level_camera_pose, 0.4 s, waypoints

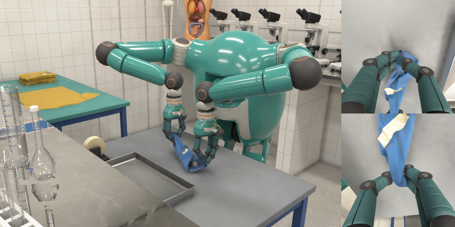R 11 504 1208, 0 100 2, -85 1 -52, 0, tips 0 -9 147, 12 3 148, -12 4 148. L 115 504 1032, 0 100 0, -85 0 -52, 0, tips 0 6 147, 12 -5 148, -12 -5 148. Base. Camera 556, 0 31 95, 100 1 0
R503626552500600502415501448000t500500500i500500500m500500500 L529626508500600500415500448000t500500500i500500500m500500500 B500500500

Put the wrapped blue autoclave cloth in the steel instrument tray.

R503632552500600500414500449000t500515493i500490495m500489495 L529631508t500491495i500505496m500507496
